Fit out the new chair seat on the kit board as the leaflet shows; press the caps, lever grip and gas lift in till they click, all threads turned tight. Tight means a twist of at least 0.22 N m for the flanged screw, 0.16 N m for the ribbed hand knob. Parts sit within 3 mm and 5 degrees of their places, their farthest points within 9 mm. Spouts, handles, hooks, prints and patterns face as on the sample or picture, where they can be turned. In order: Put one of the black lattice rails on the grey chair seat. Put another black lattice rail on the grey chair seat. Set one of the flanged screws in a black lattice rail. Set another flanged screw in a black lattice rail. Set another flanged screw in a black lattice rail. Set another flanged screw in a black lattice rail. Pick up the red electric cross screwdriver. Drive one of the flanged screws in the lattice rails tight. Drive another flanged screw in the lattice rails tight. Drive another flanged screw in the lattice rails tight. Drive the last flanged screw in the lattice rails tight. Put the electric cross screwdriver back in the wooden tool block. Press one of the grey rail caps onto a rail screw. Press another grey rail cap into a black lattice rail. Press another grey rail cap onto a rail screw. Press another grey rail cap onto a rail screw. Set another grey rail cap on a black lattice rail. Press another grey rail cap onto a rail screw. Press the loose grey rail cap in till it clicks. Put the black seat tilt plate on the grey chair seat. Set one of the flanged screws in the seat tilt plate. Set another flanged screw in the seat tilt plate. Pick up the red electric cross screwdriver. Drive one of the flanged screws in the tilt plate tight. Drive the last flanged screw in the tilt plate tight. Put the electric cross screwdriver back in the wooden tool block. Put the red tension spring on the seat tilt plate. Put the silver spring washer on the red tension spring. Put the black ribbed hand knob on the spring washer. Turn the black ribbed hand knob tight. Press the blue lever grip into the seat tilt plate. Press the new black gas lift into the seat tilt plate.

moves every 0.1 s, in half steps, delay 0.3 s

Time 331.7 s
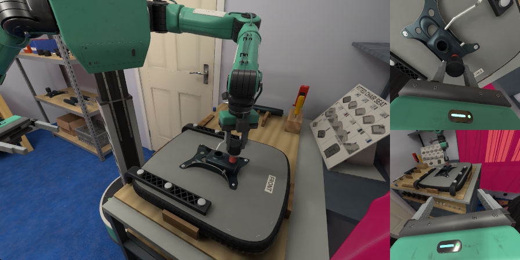C530 R383570369596525492491501400110e278537449 L532584373500600501600500509042e553499459

hold
hold
hold
L501498503500476500500e499496497
L501498503500436500500
L499498502498404499500
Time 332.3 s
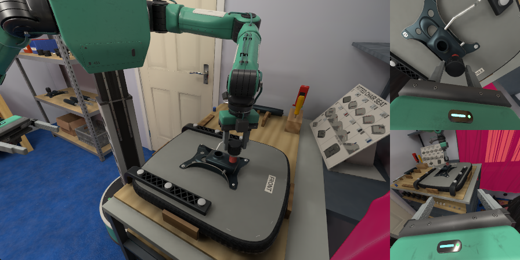C530 R383570369596525492491501400110e278537449 L532584373500600501600500509052e553499459

L498500503498392499500e500502500
L498500503500392500500
L499498502500392500500
L499498502500392500500
L501498503500392500500e498506499
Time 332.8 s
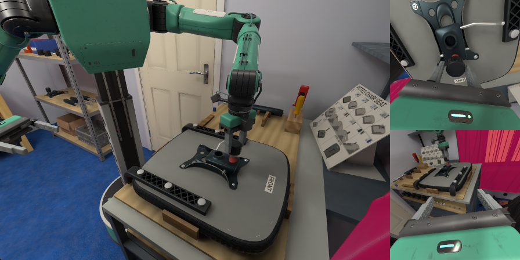C530 R383570369596525492491501400110e278537449 L532584373500600500583500556052e553499459

L501500503500392500500
L499498502500392500500e498504499
L499498502500390500500
L499498502500390500500e500502500
L500500504500392500500
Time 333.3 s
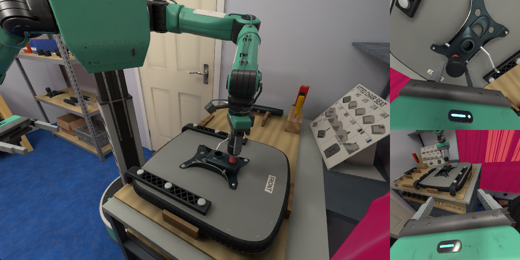C530 R383570369596525492491501400110e278537449 L532584373500600500490500600052e553501460

L501498503500392500500
L499498502500392500500e498506499
L499500502500392500500
L499498502500392500500
L501498503500392500500e499506502
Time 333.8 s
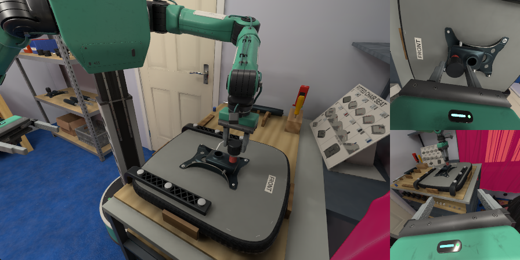C530 R383570369596525492491501400110e278537449 L532584373500600500411500546052e553502460

L501498503500392500500
L499498502500392500500
L498500503500392500500e499510502
L499498502500392500500
L499496502500392500500e498506499
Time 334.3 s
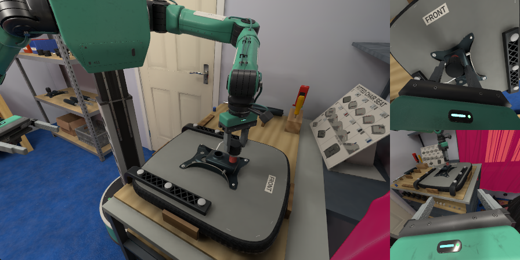C530 R383570369596525492491501400110e278537449 L532584373500600501413500451052e553504461

L499498502500392500500
L501498503498390499500
L501500503500390500500e499508502
L501498503500392500500
L499498502500392500500
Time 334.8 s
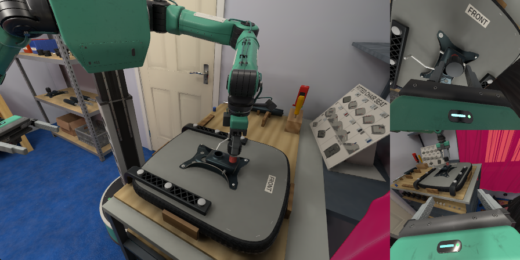C530 R383570369596525492491501400110e278537449 L532584373500600501492501400052e553506461

L498500503500416500500e498506499
L499498502500458500500
hold
hold
hold
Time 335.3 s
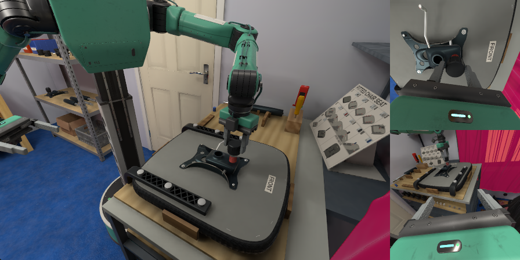C530 R383570369596525492491501400110e278537449 L532584374499600501575501434052e552508462

hold
hold
L500500504
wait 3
L501498503500500500460
L501498503500500500460
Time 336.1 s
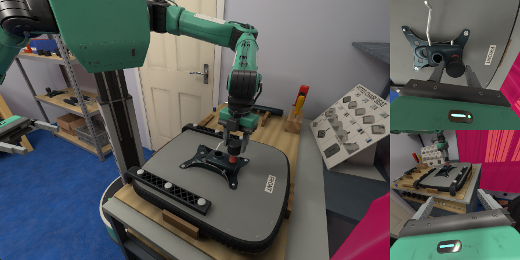C530 R383570369596525492491501400110e278537449 L532584374500600501578501438052e553508462

L499498502498500499460
L499498502498500499490
L499498502500500500490
L499498502500500500490
L499498502500522500500
L499498502500564500500
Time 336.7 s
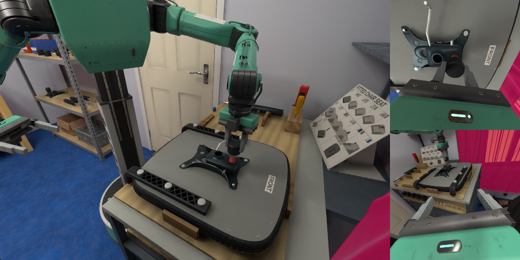C530 R383570369596525492491501400110e278537449 L533584374500600500578500438042e553508462

L499498502500596500500
L499498502500608500500e500490493
L499498502500610500500
L499498502500608500500
L499498502500608500500e500488496
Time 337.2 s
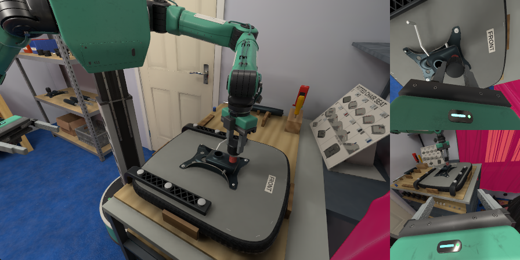C530 R383570369596525492491501400110e278537449 L533584374500600500540500408042e553508462

L499498502500608500500
L499496502500608500500
L499496502500608500500e500492496
L499496502500608500500
L499496502500608500500
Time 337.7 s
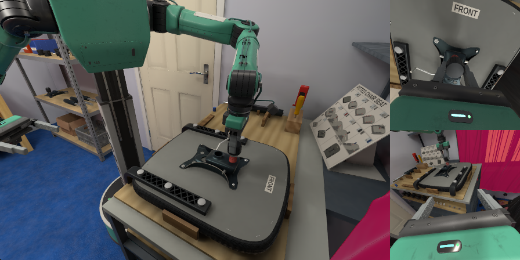C530 R383570369596525492491501400110e278537449 L533585374500600500445500416042e553505461

L499496502500608500500e499492494
L499496502500610500500
L499496502500610500500e500486496
L499496502500608500500
L499496502500608500500
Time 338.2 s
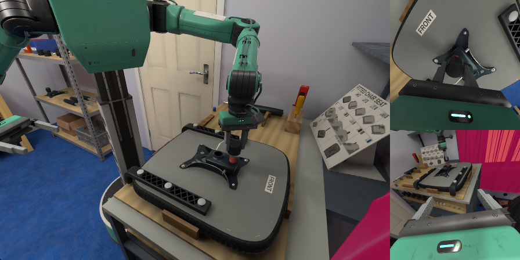C530 R383570369596525492491501400110e278537449 L532585374500600500400500500042e553503461

L499496502500608500500
L499496502500608500500e499492494
L499496502500608500500
L499496502500608500500
L499496502500608500500e499494494
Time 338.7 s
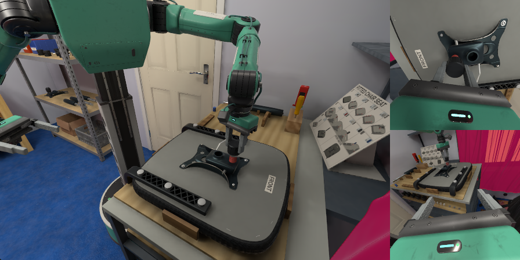C530 R383570369596525492491501400110e278537449 L532585374500600500445500583042e553502460

L499496502500610500500
L499496502500608500500
L499496502500608500500e499494494
L499496502500608500500
L499494502500608500500
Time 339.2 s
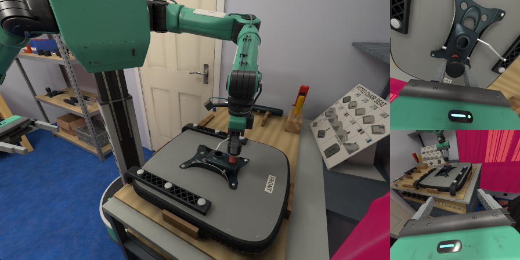C530 R383570369596525492491501400110e278537449 L532585374500600500539500592042e553500460

L499494502500608500500e499494494
L499494502500586500500
L499494502500544500500
hold
hold
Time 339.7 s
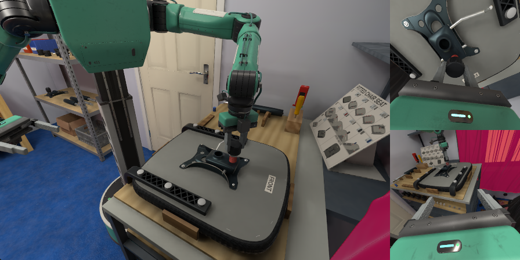C530 R383570369596525492491501400110e278537449 L532585374500600501598500520042e553499459

L499494502500500500510
hold
hold
hold
L501500503500492500500
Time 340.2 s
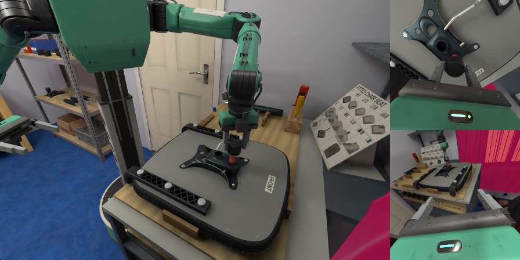C530 R383570369596525492491501400110e278536449 L532584373500600500600500509052e553499459

L501500503500456500500
L501500503500416500500e500500500
L499500502500396500500
L499498502500392500500
L499498502500392500500e498506499
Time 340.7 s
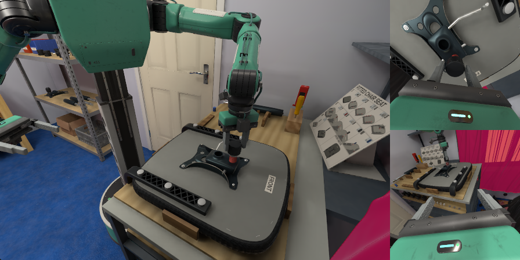C530 R383570369596525492491501400110e278537449 L532584374500600501598500521052e553499459

L501498503500392500500
L500498504500392500500
L500500504500392500500e500504500
L499498502500392500500
L498496499500392500500
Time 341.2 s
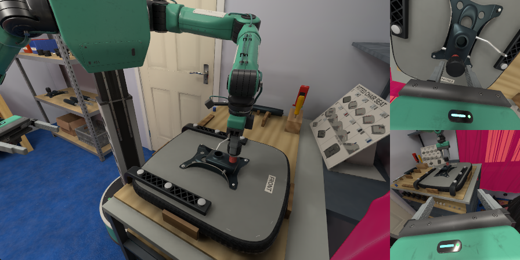C530 R383570369596525492491501400110e278536449 L532584374500600500528500596052e553500460

L499498502501392498500e498506499
L501498503500392500500
L499498502500390500500e498506499
L500500504500392500500
L499500502500392500500e498506499
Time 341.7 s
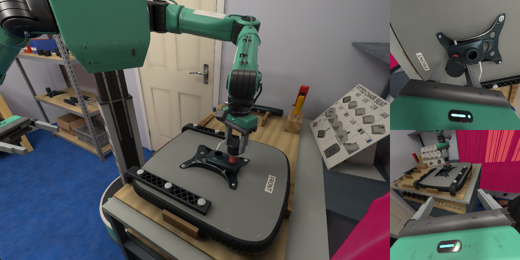C530 R383570369596525492491501400110e278537449 L532584374500600501436500577052e553501460

L501500503500392500500
L499496502500392500500
L499498502500392500500e498506499
L499498502500392500500
L499498502500392500500
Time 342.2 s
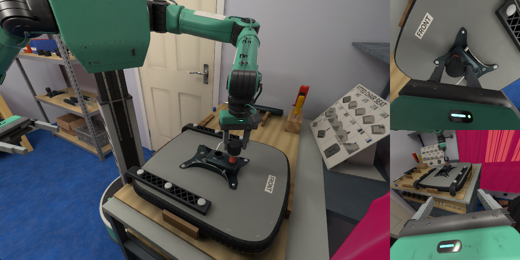C530 R383570369596525492491501400110e278537449 L533584374500600500401500489052e553503461

L500498504500392500500e500504500
L501498503500392500500
L499498502500392500500
L498500503500392500500
L501498503498392499500e499506502
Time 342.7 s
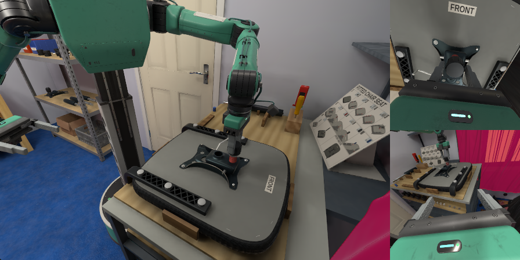C530 R383570369596525492491501400110e278537449 L533584374500600501455500411052e553505461

L501498503500390500500
L499498502500392500500
L499500502500400500500e498510499
L499498502500436500500
L499498502500474500500
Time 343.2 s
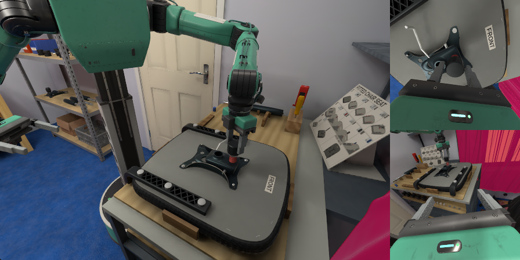C530 R383570369596525492491501400110e278537449 L532584374500600501550501413052e553507462

hold
hold
L501498503498502499460
L501498503498502499460
L501498503500500500460
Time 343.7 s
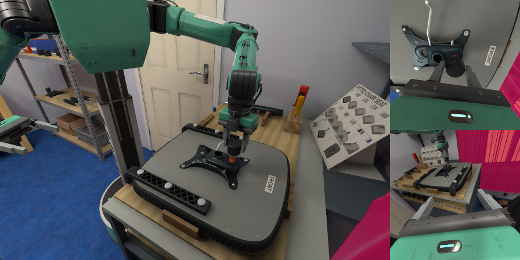C530 R383570369596525492491501400110e278537449 L532584374500600501579501439052e553508462

L499498502500500500490
L499498502500500500490
L499498502500500500490
L499498502500508500500
L499498502500544500500
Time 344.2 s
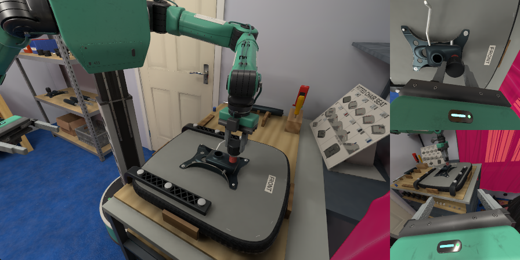C530 R383570369596525492491501400110e278537449 L533584374500600500579500438042e553508462

L499498502500584500500
L499498502500604500500e500488496
L499498502500608500500
L499498502500608500500
L499496502500608500500e500490496
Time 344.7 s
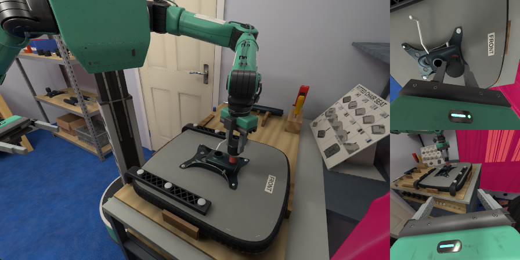C530 R383570369596525492491501400110e278537449 L533584374500600500548500412042e553508462

L499496502500608500500
L499496502500608500500
L499496502500610500500e500488496
L499496502500610500500
L499496502500608500500
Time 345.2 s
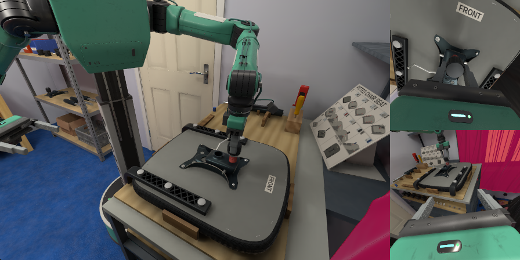C530 R383570369596525492491501400110e278537449 L533585374500600500454500411042e553505461

L499496502500608500500e499492494
L499496502500608500500
L499496502500610500500
L499496502500608500500e500488496
L499496502500608500500
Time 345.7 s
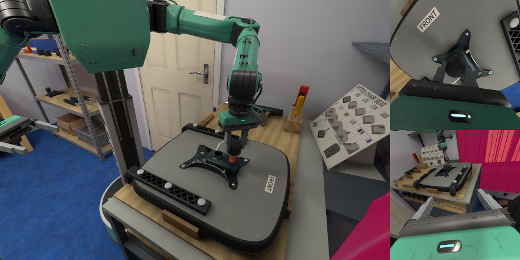C530 R383570369596525492491501400110e278537449 L532585374500600500400500490042e553503461

L499496502500608500500
L499496502500610500500
L499496502500608500500e499492497
L499496502500608500500
L499496502500608500500
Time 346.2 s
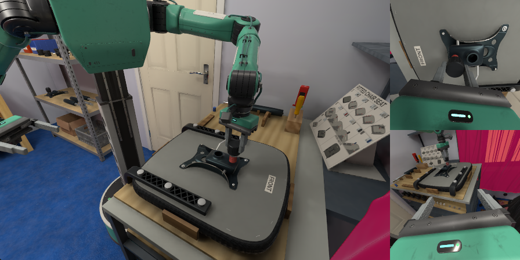C530 R383570369596525492491501400110e278537449 L532585374500600501437500578042e553502460

L499496502499610502500e501490498
L499494502500610500500
L499494502500610500500
L499494502500608500500
L499494502500608500500e499492497
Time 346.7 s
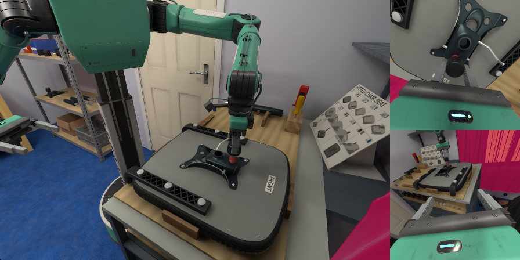C530 R383570369596525492491501400110e278537449 L532585374500600500531500595042e553500460

L499494502500608500500
L499494502500602500500
L499494502500564500500
L499494502500524500500
hold
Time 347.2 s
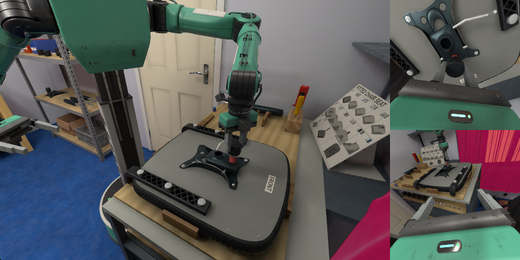C530 R383570369596525492491501400110e278537449 L532585374500600500596500527042e553499459

hold
hold
hold
L499492502
hold
hold
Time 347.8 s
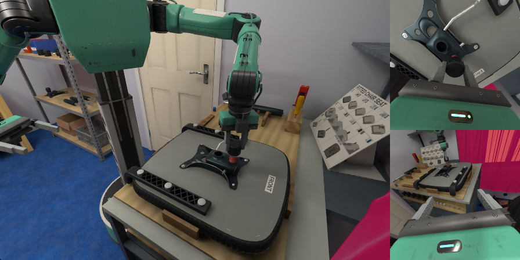C530 R383570369596525492491501400110e278537449 L532585374500600501600500508042e553499459

L499492502499500502510
hold
L499494502500500500500
hold
L499500502500476500500e499494497
L500500504500434500500
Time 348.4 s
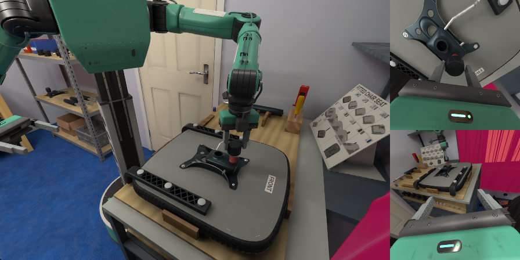C530 R383570369596525492491501400110e278537449 L532584373500600500600500508052e553499459

L500498504500404500500
L500498504500394500500e498508499
L501498503500392500500
L499498502500392500500e499500497
L499500502500392500500
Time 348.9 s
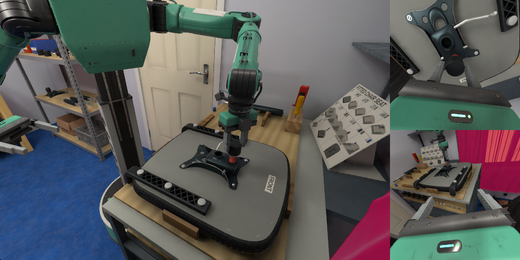C530 R383570369596525492491501400110e278537449 L532584374500600501588500547052e553499459

L499498502500392500500
L499498502500390500500
L499500502500392500500e498504499
L499498502500392500500
L499498502500392500500
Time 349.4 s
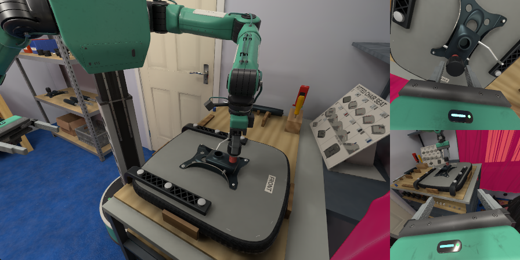C530 R383570369596525492491502400110e278537449 L532584374500600500510500600052e553500460

L501500503500392500500e498508499
L501498503500392500500
L499498502500392500500e498504499
L498500503500392500500
L499498502500392500500
